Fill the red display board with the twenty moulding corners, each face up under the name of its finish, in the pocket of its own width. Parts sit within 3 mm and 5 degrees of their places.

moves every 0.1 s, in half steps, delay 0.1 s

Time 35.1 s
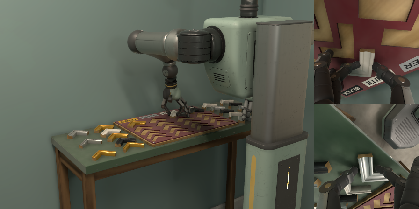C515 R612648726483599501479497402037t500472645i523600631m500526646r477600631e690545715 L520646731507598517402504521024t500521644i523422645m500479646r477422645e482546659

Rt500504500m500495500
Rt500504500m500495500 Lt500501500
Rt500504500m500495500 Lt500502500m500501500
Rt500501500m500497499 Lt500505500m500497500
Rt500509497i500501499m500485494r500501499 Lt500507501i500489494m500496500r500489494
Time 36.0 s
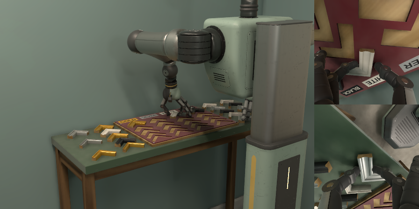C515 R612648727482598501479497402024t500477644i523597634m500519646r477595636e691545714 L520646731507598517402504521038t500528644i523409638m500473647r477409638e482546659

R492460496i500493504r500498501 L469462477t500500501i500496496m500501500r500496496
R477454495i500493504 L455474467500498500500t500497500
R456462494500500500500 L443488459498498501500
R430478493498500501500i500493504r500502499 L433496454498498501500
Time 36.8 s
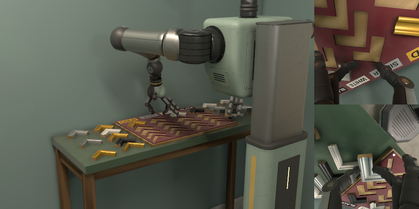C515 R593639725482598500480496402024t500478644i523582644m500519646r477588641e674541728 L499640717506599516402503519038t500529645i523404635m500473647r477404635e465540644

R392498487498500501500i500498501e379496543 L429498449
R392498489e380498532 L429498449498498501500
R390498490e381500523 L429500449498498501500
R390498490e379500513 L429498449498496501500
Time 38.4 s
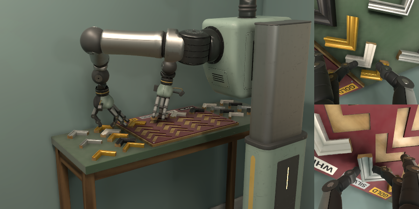C515 R504641718485599498479495402024t500478644i523580645m500519646r477588640e584542727 L441642678504599512401503512038t500529645i523404635m500473647r477404635e446538602

hold
hold
hold
hold
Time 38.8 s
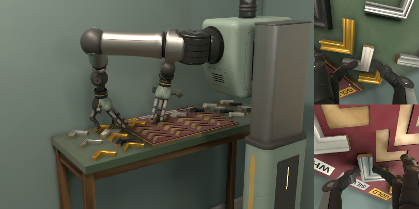C515 R503642718484599498479495402024t500478644i523580645m500519646r477588640e583543726 L440644677504599512401503512038t500529645i523404635m500473647r477404635e446538602

hold
R504498501 L505498502
L507498502
R504498501
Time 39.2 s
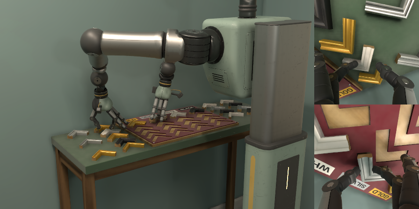C515 R503642718484599498479495402024t500478644i523580645m500519646r477588640e583543727 L440644677504599512401503511038t500529645i523404635m500473647r477404635e446538602

hold
hold
R502506499 L502504499
R503512501 L502512499
R503508501 L502518499
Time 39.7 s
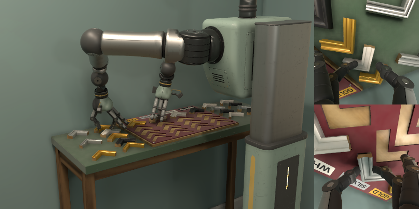C515 R503643719484599498479495402024t500478644i523580645m500519646r477588640e583543727 L440644677504599512401503511038t500529645i523404635m500473647r477404635e446539602

R501502502 L502518499
R502502499505500502500 L504514499
R506504498508500506500 L504508499
R506502498 L502502499
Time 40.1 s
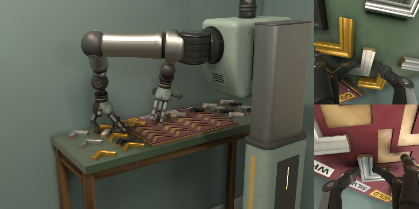C515 R503644719484599500479496402024t500478644i523580645m500519646r477588640e583544726 L440648677504599512401503511038t500529645i523404635m500473647r477404635e446541603

hold
hold
Rt500515494m500478491 L503498497502500499500t500498500i500494494m500502500r500494494
Rt500505499m500492498 Lt500495500m500505500
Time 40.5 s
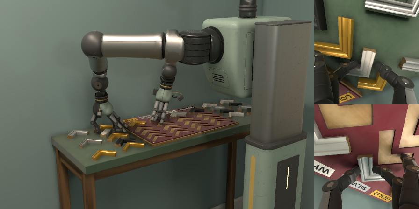C515 R503645719482598502479498402024t500478644i523580645m500519646r477588640e584544727 L440649677504599512401503511038t500529645i523404635m500473647r477404635e446541604

Rt500499500m500500501 Lm500505500
R504496499m500501500 Lt500495500m500505500
Lt500495500m500505500
R502498499t500499500m500500499 Lt500495500m500505500
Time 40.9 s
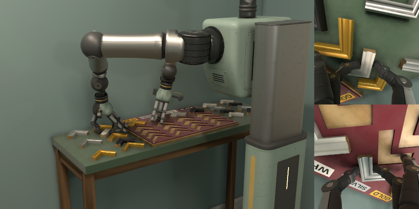C515 R503645719482598502479498402028t500476645i523580645m500521647r477588640e584544727 L440649677505599513401503511029t500525645i523402633m500478647r477402633e446541603

Rt500497499m500502499 Lt500495500m500505500
Rt500496499m500503499 Lt500497499m500506498
R502496499t500497500 Lt500489496i500498498m500518492r500498498
R504490501i500511494m500503501r500507495 L502494499t500482492i500501501m500529486r500501501
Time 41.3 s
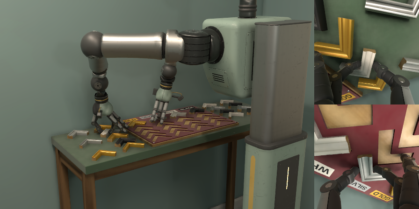C515 R503645719482598502479498402032t500474644i523580645m500523646r477588640e584544727 L440649677505599513401503512023t500521645i523402633m500481647r477402633e446541603

R515474512500502500500t500499501i500514492m500503501r500506496 L502480499t500480491i500504503m500530485r500504503
R530464524i500513492r500510492 L504462501t500479491i500505504m500530485r500505503
R546472539499502498500i500510493r500508493 L517454507t500480492i500505504r500505504
R560486549i500507494 L534458513i500505503m500531485r500507504
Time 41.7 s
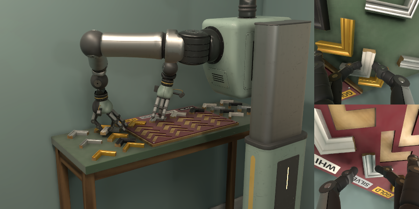C515 R506640721482598502479498402037t500472645i523592638m500526646r477595636e587541729 L440645677505599513401503512020t500520644i523406637m500483646r477407637e446540602

R568496561499502498500i500506495r500505496 L558474526i500503502r500507504
R573498568499504498500 L578490536i500503502
R575498567i500507494e558490520 L591498542499500498500i500504502r500506503e513496555
R576498566499502496500i500504496 L598498544i500503502r500506503
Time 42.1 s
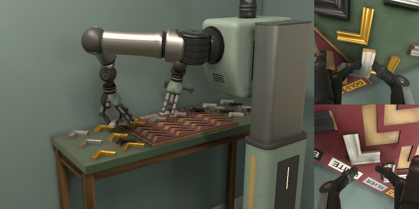C515 R519639734483599502477498403037t500472645i523598634m500526646r477603629e600540735 L451640682504599513401503512020t500520644i523411640m500483646r477414641e446538605

R576498564499502496500i500504497 L600498543499500498500
R576498566499504498500 L600498543i500503501r500504502
R576500566499504498500 L601498545499500498500i500501500
R574500565499502496500 L601498545i500501500r500502501
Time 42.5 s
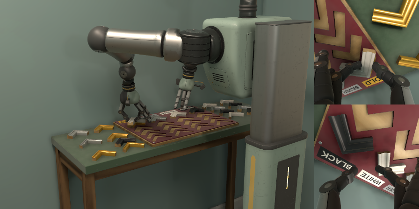C515 R535639749485599501475497403037t500472645i523602629m500526646r477603629e614538738 L472640692505599512401504511020t500520644i523415642m500483646r477420644e450538618

R574498565499502496500e539492503 L599498546499502498500i500504502e538504578
R575498567499504498500e539492503 L599498546e544504576
R574498565499504498500 L598498544499500498500e548506574
R573498563 L598498542
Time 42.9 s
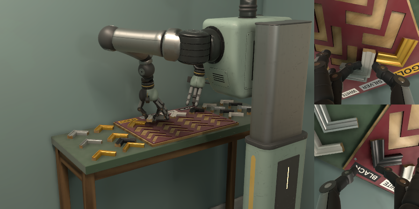C515 R551639763487599500473497404037t500472645i523602629m500526646r477603629e625536740 L494640702506599511401505512020t500520644i523418644m500483646r477422645e458539634

R574496565499502496500 L598498544499500498500
R573498563 L596500543499500498500i500502501
R565500558501502497500 L588500539
R558506550501504497500 L577506532
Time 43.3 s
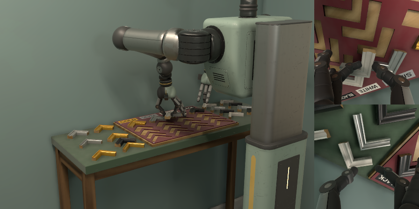C515 R567639778488599499471496404037t500472645i523602629m500526646r477603629e632536740 L515640712507599511401506512020t500520644i523420644m500483646r477422645e470541649

R541514532 L552512522
R524518519 L529516511499500498500
R509512507 L512512504
hold
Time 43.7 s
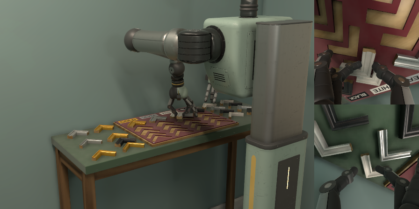C515 R577642787489599500469496405037t500472645i523602629m500526646r477603629e634538740 L528643718508599510401507512020t500520644i523421645m500483646r477422645e479544657

hold
hold
R501498497499500498500
hold
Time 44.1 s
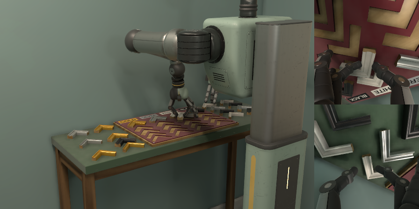C515 R577642787489599500469497405037t500472645i523602629m500526646r477603629e634539740 L528643718508599510401507512020t500520644i523421645m500483646r477422645e480545657

R499498496 L499498496
L496498495
hold
hold
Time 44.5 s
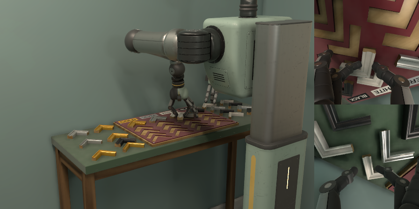C515 R577643787490599499469496405037t500472645i523602629m500526646r477603629e633539740 L528643718508599510401507512020t500520644i523421645m500483646r477422645e480545657

hold
R492502494501494502500t500501500m500499500 L501502497500502500500e506496504
R485506493501488502500t500505499i500498502m500493498r500499501 L501506497500506500500
R489510493500490500500t500501500i500501500m500499500r500500499 L501508497
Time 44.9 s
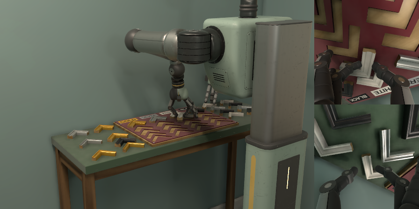C515 R576643787489599499472496404037t500472645i523603629m500526646r477603629e633539740 L528644718508599510401507513020t500520644i523421645m500483646r477422645e480544657

R497510497t500503499i500499500m500496499r500499500 L499508496
R499512498t500499500i500500499m500502501r500501499 L499506498
R499512498i500502498 L498502501503500501500
R501510497t500499501i500502498r500503498 L499502498506500504500
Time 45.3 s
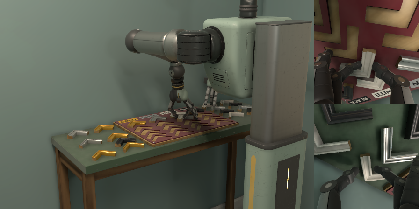C515 R575646787489599499475496403032t500474644i523599632m500523646r477599632e631541740 L528646718508599510401507514020t500520644i523421645m500483646r477422645e480545658

R501508496r500504497 L501504496508500506500
Ri500504496r500502498
Ri500503498 L501502496503500501500
R499498498r500501499
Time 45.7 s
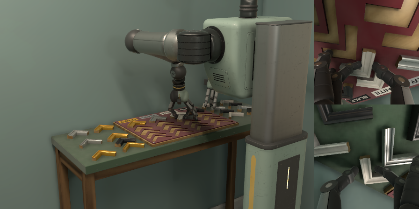C515 R575648786489599499475496403034t500473645i523599632m500524646r477602630e631542740 L528646718505599514401503514020t500520644i523421645m500483646r477422645e480545657

Ri500503497
hold
hold
R499496496
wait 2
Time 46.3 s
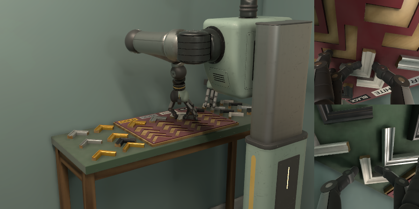C515 R575648786489599499475496403034t500473645i523603629m500525646r477601630e631542740 L528646718505599514401503515020t500520644i523421645m500483646r477422645e480545657

R499498496
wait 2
Rt500504500m500497500r500501499 Lt500490497m500516494
R501498497501500502500t500505500m500496500 L501500496t500501500m500501500
Rt500505500m500496500 Lm500499500
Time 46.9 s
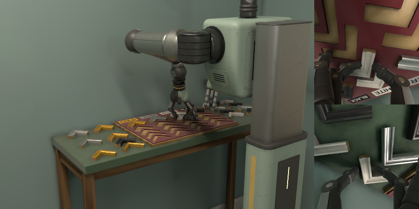C515 R575648786489599499475496403031t500475645i523603629m500523646r477601631e631542740 L528646718505599514401503515021t500520644i523421645m500482646r477422645e480545657

Rt500505500m500496500 Lt500501500
Rt500505500m500496500r500502498 Lt500501500m500500499
Rt500505500m500496500 Lt500502500
Rt500505500m500496500 Lt500505500m500497500
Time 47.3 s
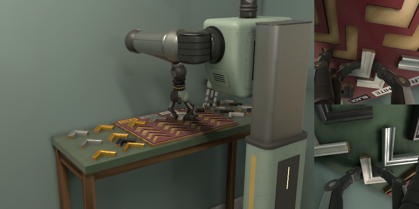C515 R575648786488599499475496403021t500480645i523603629m500519646r477600631e631542740 L528646718505599514401503515024t500521644i523421645m500480646r477422645e480545657

Rt500504499m500495499 Lt500506500m500496500
Rt500511495i500495504m500483493r500499500 L499496498t500506500m500497500
R499494498t500518491i500494505m500472486r500497503 L497490497t500506501m500499500
R499478498t500520490i500494505m500470484r500494504 L486476486t500503501i500496498m500499500r500496498
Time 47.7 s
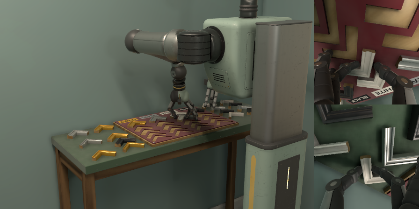C515 R575648786488599499475496403017t500483645i523600631m500517646r477598633e631542740 L528646718505599514401503515032t500526644i523421645m500476646r477422645e480545657

R500462494i500494505m500469484r500495504e503476501 L472464470t500500501i500487492r500486492
R495454480i500494505r500494504 L455470450i500483489m500499500r500484491
R488458466t500519492i500493505r500493504 L442484438i500485490r500485490
R479472446i500493504 L432494428498498501500t500499500i500488491r500488491
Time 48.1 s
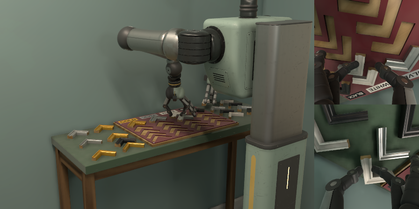C515 R574641784488599499475496403016t500484644i523593637m500517646r477591638e633537740 L521640711505599514401503514034t500527645i523408637m500476646r477408638e473541651

R470490426i500493504r500494504 L426498422e439490428
R465498413498502501500i500493504r500493504 L425500418i500495496r500495496e442492421
R464498404i500493504 L423500421e444494414
R465498402497500499500i500494503r500498501 L423500419498498501500r500499499e449494410
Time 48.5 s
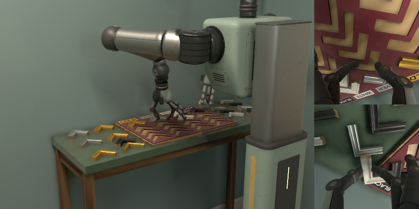C515 R568639768489599499474496403016t500484644i523585642m500517646r477583643e637535739 L505640694505599514401503514034t500527645i523398630m500475646r477398630e459539635

R462496403i500496502r500498501 L423496421e457494409
R463500403 L425500420e462496403
R462498403498500501500i500497501 L423500421
R464498404 L425500420498498501500
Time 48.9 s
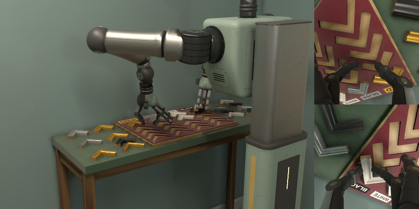C515 R560638747489599498475496403016t500484644i523580644m500517646r477580644e635535739 L488640677505599513401503513034t500527645i523397629m500475646r477398630e449538614

R463498403497500499500 L425500418
R464498404e449502499 L425498420
R464500404e446500498 L426498422
R467502414498500501500 L433502430498498501500
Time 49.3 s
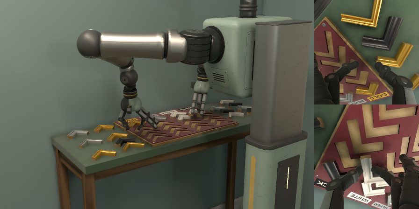C515 R552639726490600497475495403016t500484644i523577645m500517646r477580644e626536740 L471640660505599513401503512034t500527645i523397629m500475646r477398629e445539590

R474504426 L443506440e505502437
R482512449 L459514457
R491518467498500501500 L476520474
R499514485 L492514488
